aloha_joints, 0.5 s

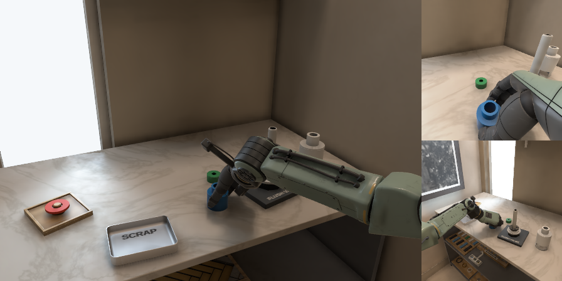R joints -24 1 87 -35 -53 96, 613 148 34, 39 34 -86, 65 -76 0, 47, tips 19 21 149, 31 87 150, 8 87 150, -14 51 67. Torso joints 694. Base. Camera -132 484 550, 84 -35 -41, -38 -92 1
[-0.413, 0.015, 1.516, -0.603, -0.931, 1.675, 0.41, 0.019, 0.021, 0.149, 0.031, 0.087, 0.150, 0.008, 0.087, 0.150, -0.014, 0.051, 0.067, 0.694, 0.000, 0.000, 0.000]

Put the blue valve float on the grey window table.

[-0.412, 0.013, 1.519, -0.602, -0.931, 1.674, 0.49, 0.019, 0.016, 0.149, 0.031, 0.094, 0.150, 0.008, 0.095, 0.150, -0.014, 0.051, 0.069, 0.694, 0.000, 0.000, 0.000]
